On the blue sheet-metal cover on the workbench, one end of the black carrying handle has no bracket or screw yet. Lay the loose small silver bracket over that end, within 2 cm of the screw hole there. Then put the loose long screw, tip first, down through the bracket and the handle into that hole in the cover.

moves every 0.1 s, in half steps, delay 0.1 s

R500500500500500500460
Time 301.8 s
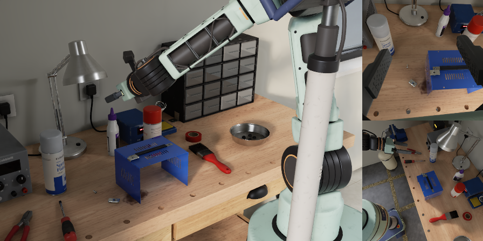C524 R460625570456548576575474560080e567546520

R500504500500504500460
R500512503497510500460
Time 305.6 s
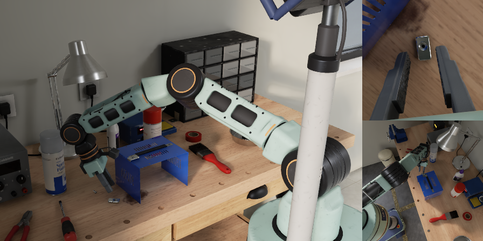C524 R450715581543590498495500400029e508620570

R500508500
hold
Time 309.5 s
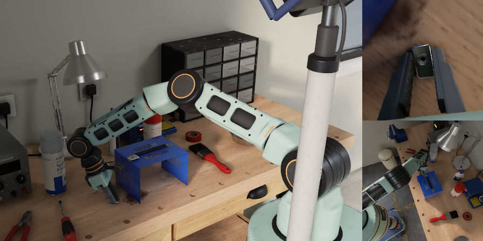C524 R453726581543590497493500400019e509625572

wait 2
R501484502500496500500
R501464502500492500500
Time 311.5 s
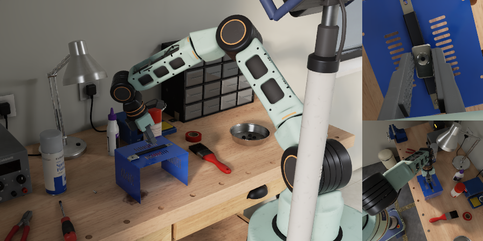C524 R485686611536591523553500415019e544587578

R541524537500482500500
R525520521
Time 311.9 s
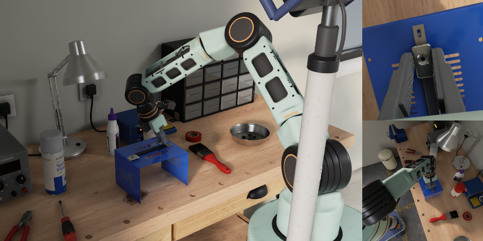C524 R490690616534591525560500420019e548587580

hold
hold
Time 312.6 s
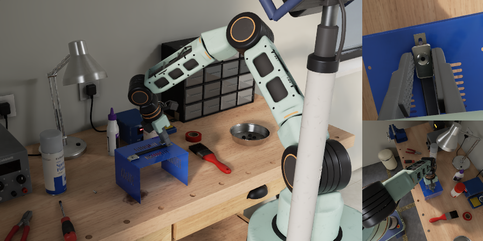C524 R493690619534591526560500420019e550586581

R515510511
R508510504
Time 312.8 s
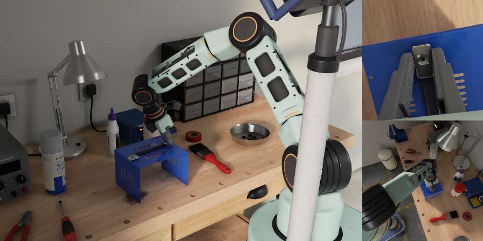C524 R495691620534591526560500420019e551587582

R504510502
R499510498500500500510
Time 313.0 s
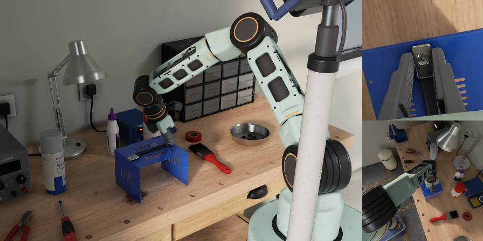C524 R495692620534591526560500420019e551587582

R499506498500500500505
hold
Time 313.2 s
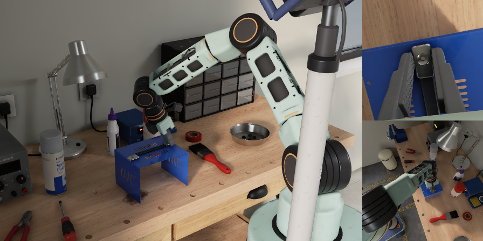C524 R495693620534591526560500420019e551588582

hold
hold
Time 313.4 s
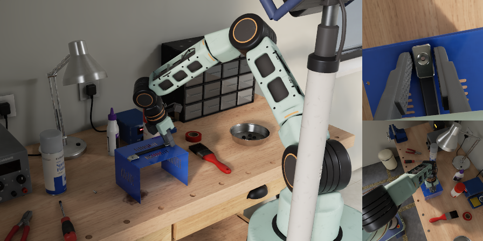C524 R495693620534591526560500420024e551588582

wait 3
R500490500
R500480500
R499468498500494500500
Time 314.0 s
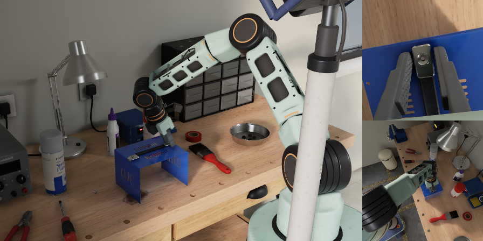C524 R495693620534591526560500420024e551587582

R495464496498488501490
R473460487498476504500
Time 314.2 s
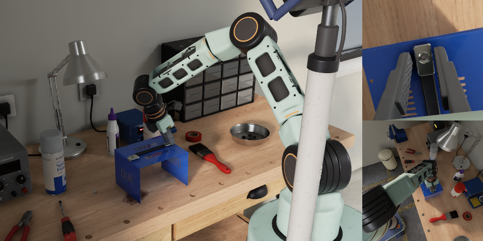C524 R495690620533591526562500421024e552585581

R448462479496466505500
R421474466495458506500
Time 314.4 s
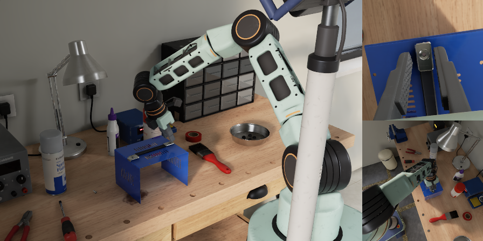C524 R493687619530591528567500426023e552583580

R403488459492454506500e473512497
R395500455492454506500e464522501
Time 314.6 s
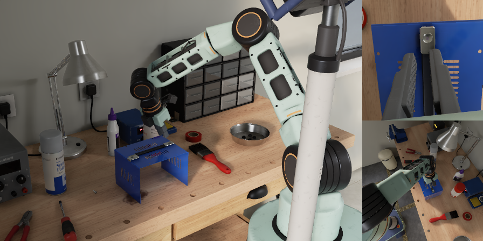C524 R486684616525592530576500435014e550584579

R394504453492454506500e459528505
R393506452494454505500e454530501
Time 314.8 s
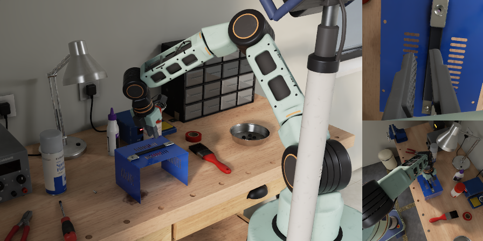C524 R477685613520593530584500446014e547586579

R393506452494454505500
R395508450492454503500
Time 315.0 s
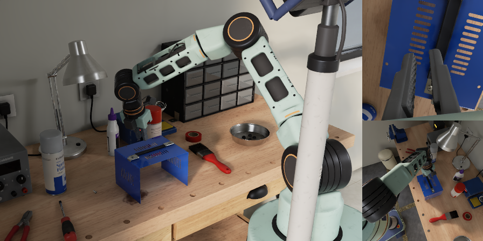C524 R468685608514594531591500458014e542589579

R395506450491456504500
R395508450490456503500
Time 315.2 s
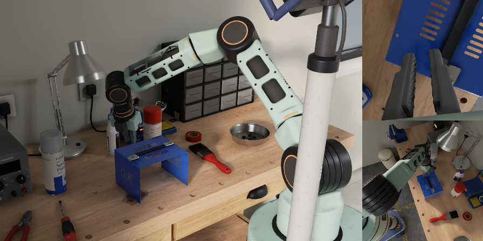C524 R458686604509595530596500471014e538592579

R397514454491456501500e444550498
R404532456491454501500
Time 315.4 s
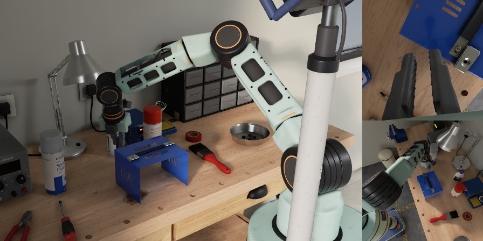C524 R450686600505596528599500483014e533595578

R415552461491454501500
R438576469491454501500
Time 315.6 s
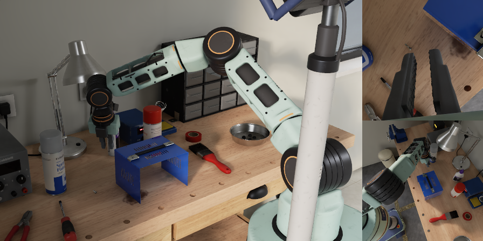C524 R441689596501597526600499497014e528601579

R460592479491454501500
R482598489492454499500e489568525
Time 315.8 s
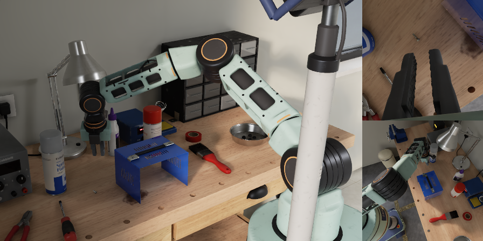C524 R435696594498597523599500511014e525606579

R494596495492454499500e498566528
R498592497492456499500e501568529
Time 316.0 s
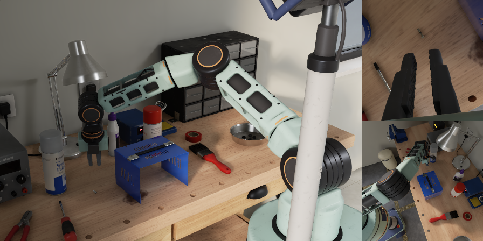C524 R434704593495598520597500524014e525612582

R499588498492456499500
R500578497493460497500
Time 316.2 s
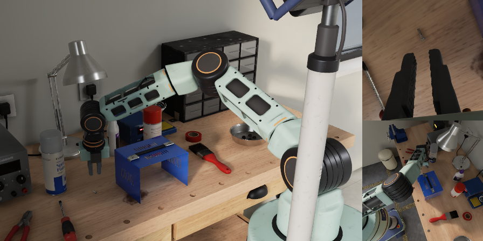C524 R434712593493598517593500537014e525618584

R500564500493464497500
R502546499496474498500
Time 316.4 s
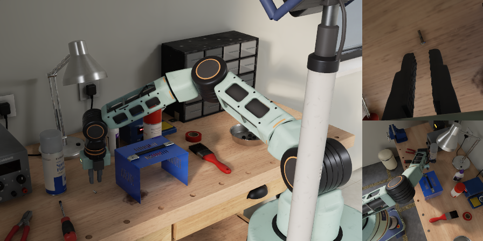C524 R434719593492599514588500548014e525623585

R500532500
hold
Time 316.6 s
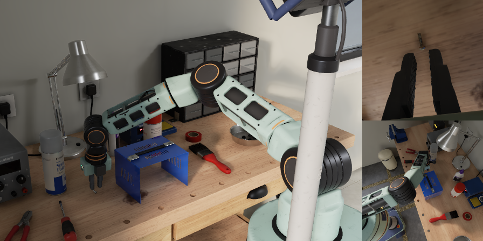C524 R434723593492599512584500555014e525625586

hold
R502500499500500500500
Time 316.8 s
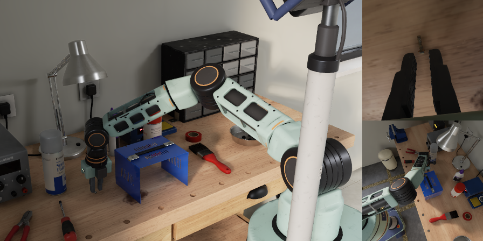C524 R434725593492599512583500555014e524626586

hold
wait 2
R500502500
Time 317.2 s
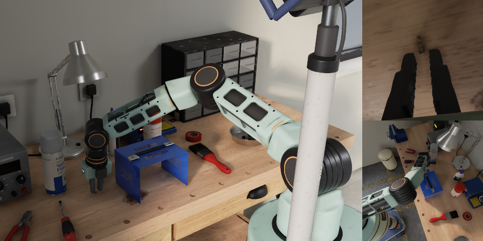C524 R434725593492599512583500556014e524626586

R500504500
R500510500
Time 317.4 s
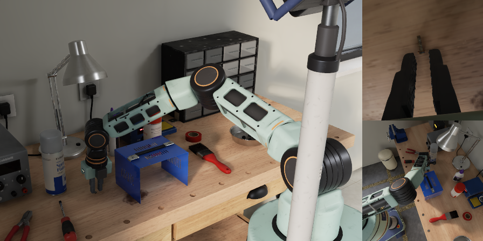C524 R434725593492599512583500555014e524626586

R500512500
R502514499
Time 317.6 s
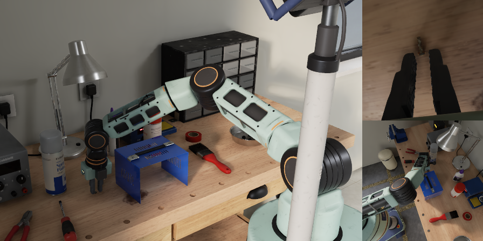C524 R434726593492599512583500555014e524626586

R499514498
R500514497
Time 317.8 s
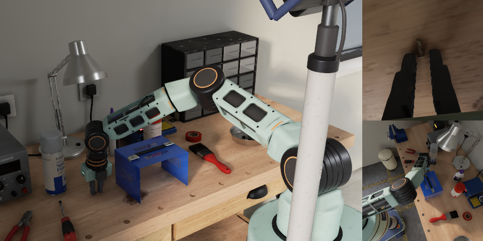C524 R434728593492599512583500555014e524627586

R500514500
R500500500
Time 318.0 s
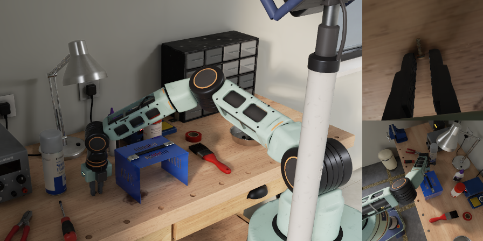C524 R434728593492599512583500555014e524627586

hold
hold
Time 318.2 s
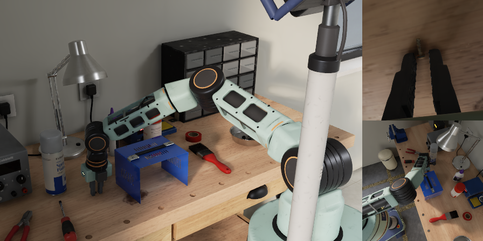C524 R434728593492599512583500555014e524627586

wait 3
R500502500500500500493
hold
R500504500
